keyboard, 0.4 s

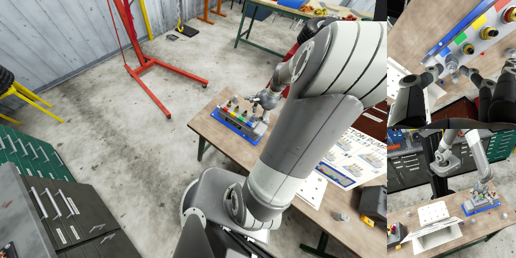R 375 624 450, 0 100 0, -10 0 99, 36, tips 0 -31 176, 30 120 161, 0 29 178, -30 124 157. Base. Camera 819, 0 87 49, 100 0 0

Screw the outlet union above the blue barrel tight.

> f11 w1 q2 x9 thumb 0 5 0 index 0 1 -2 middle 0 -4 0
